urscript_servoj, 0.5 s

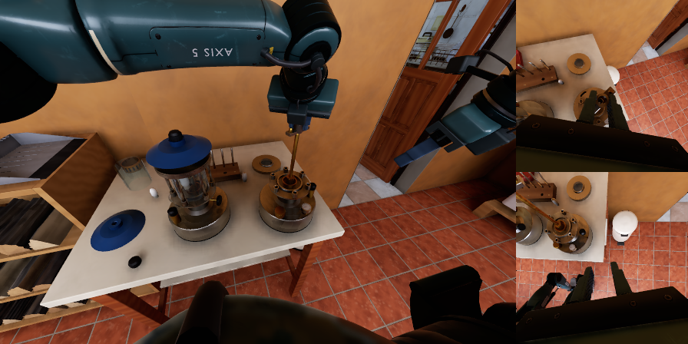R joints 106 100 -68 130 -74 96 18, 317 -380 290, 41 12 -90, 26 -97 -1, 32. L joints 120 -8 -92 80 -94 69 63, 457 -200 318, 54 -32 -78, -52 -85 -1, 20. Torso joints 350. Base. Camera 112 -20 488, 75 -18 -64, -23 -97 0
servoj([1.8478, 1.7515, -1.1929, 2.2652, -1.2981, 1.6701, 0.3096]) # right
rq_move(182) # right
servoj([2.0891, -0.1398, -1.6079, 1.3979, -1.6364, 1.2058, 1.0920]) # left
rq_move(208) # left
set_torso([0.350])
set_base([0.000, 0.000, 0.0000])

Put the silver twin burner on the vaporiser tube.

servoj([2.0239, -0.1405, -1.6829, 1.4749, -1.7293, 1.1415, 1.1906]) # left
rq_move(226) # left
set_base([0.000, 0.000, -0.0001])
